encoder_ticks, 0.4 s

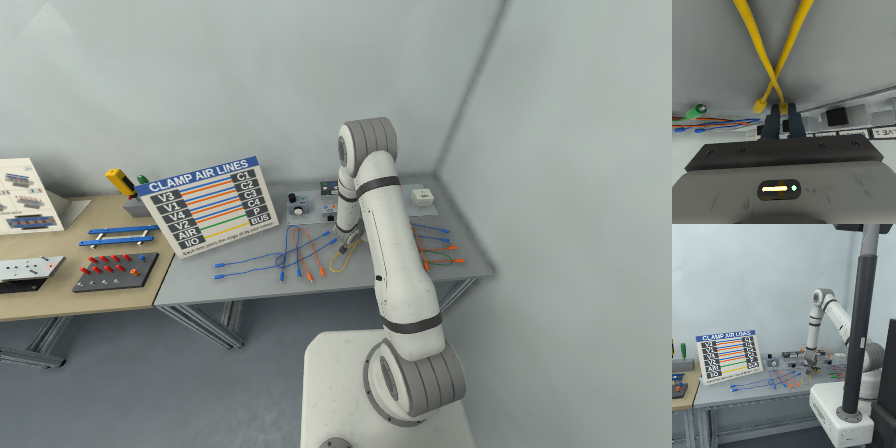R joints -13 49 122 -123 42 -10, 599 -4 16, 58 -44 -68, 61 79 0, 11. Torso joints 528. Base. Camera 1 147 755, 65 -3 -76, -4 -100 0
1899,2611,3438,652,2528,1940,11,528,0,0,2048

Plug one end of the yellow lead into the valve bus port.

1898,2570,3441,715,2499,1886,0,528,0,0,2048
